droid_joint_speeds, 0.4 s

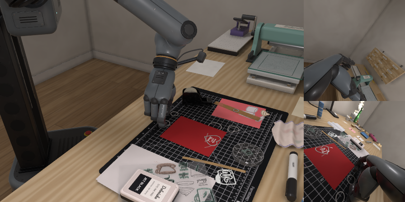R joints -66 136 25 81 -81 73 -48, 416 -559 14, 0 -2 -100, -55 -84 2, 23, tips 17 19 108, 26 72 109, 6 44 75, -13 40 67. L joints 80 63 -40 120 -129 74 -41, 556 -14 398, 51 -79 -34, -81 -57 9, 96, tips 17 13 122, 29 -106 124, 6 -107 125, -18 -107 121. Torso joints 525. Camera 276 -1144 445, 16 84 -52, 98 -20 -2

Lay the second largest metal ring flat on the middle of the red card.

[-0.04, 0.03, 0.01, -0.02, 0.02, -0.03, 0.00, 0.81, 0.001, 0.020, -0.008, -0.001, -0.002, 0.002, 0.000, -0.001, -0.003, 0.000, 0.000, -0.003, 0.00, 0.00, 0.00, 0.00, 0.00, 0.00, 0.00, 0.00, 0.000, 0.000, 0.000, 0.000, 0.000, 0.000, 0.000, 0.000, 0.000, 0.000, 0.000, 0.000, 0.000]
